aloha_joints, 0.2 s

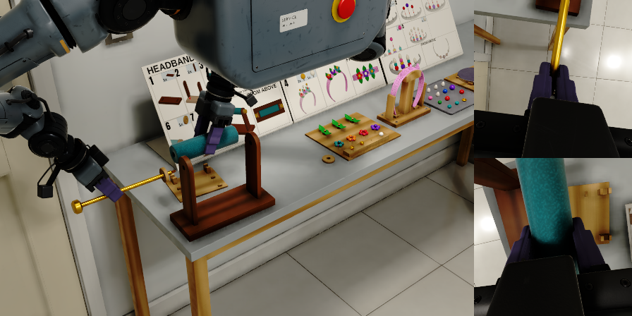R joints 24 29 -53 102 -72 -39 41, 347 -43 166, 2 37 -93, 100 -3 0, 46. L joints 21 69 -62 116 -47 -8 25, 281 225 177, -1 -50 -87, -100 3 0, 9. Torso joints 619. Base. Camera -713 546 909, 70 -45 -55, -56 -83 -3
[0.363, 1.199, -1.081, 2.028, -0.815, -0.140, 0.436, 0.10, 0.421, 0.514, -0.921, 1.788, -1.252, -0.677, 0.711, 0.49, 0.619, 0.000, 0.000, 0.000]

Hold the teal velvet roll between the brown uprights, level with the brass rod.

[0.363, 1.200, -1.081, 2.029, -0.815, -0.140, 0.437, 0.00, 0.502, 0.559, -1.005, 1.907, -1.307, -0.641, 0.881, 0.38, 0.620, 0.000, 0.000, 0.000]
